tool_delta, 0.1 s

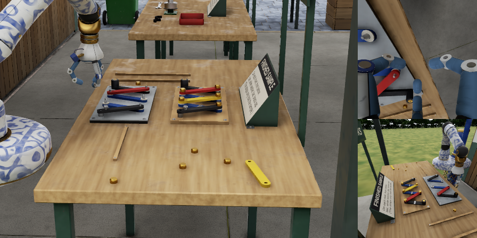R -304 572 1957, -4 100 2, -57 -4 82, 46, tips 0 -31 132, 27 15 133, -27 16 133. Base. Camera 1491, 0 34 94, 100 0 0

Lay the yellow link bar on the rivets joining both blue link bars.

R499493495501499501506t500496504i505503505m495503505 B500500500
